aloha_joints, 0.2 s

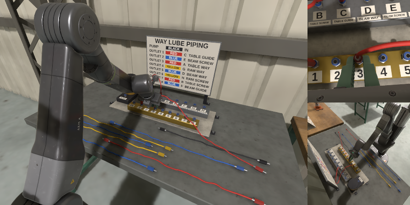R joints -13 37 90 -14 19 21, 675 56 872, 57 5 -82, 6 -100 -2, 13. Torso joints 350. Base. Camera 27 -307 1356, 74 42 -53, 49 -87 0
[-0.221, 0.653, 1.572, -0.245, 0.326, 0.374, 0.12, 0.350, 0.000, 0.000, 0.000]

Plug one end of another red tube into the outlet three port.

[-0.220, 0.674, 1.574, -0.250, 0.320, 0.380, 0.00, 0.350, 0.000, 0.000, 0.000]
